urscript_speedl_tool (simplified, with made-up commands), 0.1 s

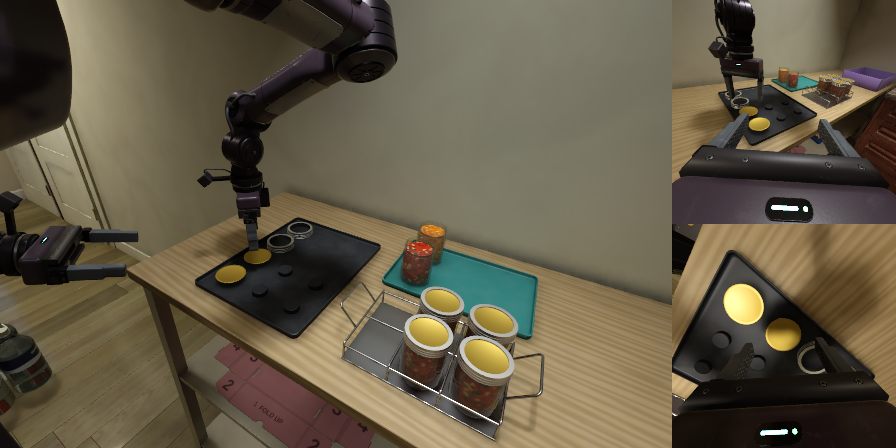R -187 396 662, 1 100 0, -23 0 97, 88. L -360 321 468, 93 17 33, 33 0 -94, 100. Base. Camera 476, 1 48 88, 100 -3 0

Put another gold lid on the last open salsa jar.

right: speedl(in_tool([-0.014, -0.009, 0.000, 0.00, 0.00, 0.00]), a=5)
right: rq_move(51)
left: speedl(in_tool([0.004, 0.012, 0.014, 0.00, 0.00, 0.00]), a=5)
left: rq_move(23)
set_base([0.000, 0.000, 0.00])
